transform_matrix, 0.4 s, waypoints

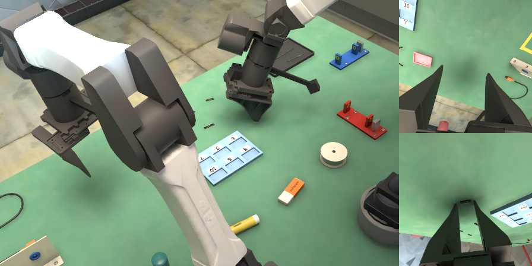R 359 -42 14, 24 30 -93, -78 62 0, 29. L 374 320 154, -4 -6 -100, -9 99 -5, 75. Camera -164 480 706, 58 -40 -71, -66 -75 -12
right matrix: -0.574 -0.784 0.236 0.359 -0.726 0.621 0.297 -0.042 -0.379 -0.001 -0.925 0.014; gripper: 0.029
left matrix: -0.995 -0.093 -0.040 0.374 -0.091 0.994 -0.058 0.320 0.045 -0.054 -0.998 0.154; gripper: 0.075

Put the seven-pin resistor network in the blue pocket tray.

right gripper: 0.016
left matrix: -0.995 -0.092 -0.040 0.374 -0.090 0.994 -0.058 0.320 0.045 -0.054 -0.998 0.154
